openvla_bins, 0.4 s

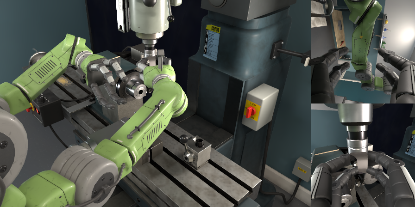R -9 -130 986, -18 -48 86, 98 -11 15, 17, tips 18 -20 145, 18 13 146, -18 13 145, -18 -15 146. L -99 -31 781, 61 54 -58, 8 -77 -64, 57, tips 18 37 147, 18 -37 147, -18 -37 147, -18 37 147. Camera 685, -1 -83 -55

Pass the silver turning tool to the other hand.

132 137 134 123 101 103 4 128 128 128 128 128 128 128 128 128 128 128 128 129 128 129 128 128 128 118 128 128 128 128 128 128 128 128 128 128 128 128
